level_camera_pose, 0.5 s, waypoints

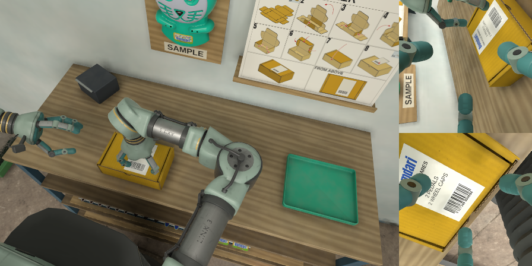R -142 766 390, 1 100 3, -27 3 -96, 77, tips 0 -47 146, 40 23 147, -41 23 147. L -338 691 428, 93 36 0, -24 62 -75, 74, tips 0 45 146, 39 -23 146, -39 -22 146. Base. Camera 884, 3 84 54, 100 -4 0
R464691348501600503473503404077t500500500i500500500m500500500 L415673357593536500476562425074t500500500i500500500m500500500 B500500500

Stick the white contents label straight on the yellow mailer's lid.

R482674334501600503473503404074t500501500m501499500 L416672357593536500476562425074
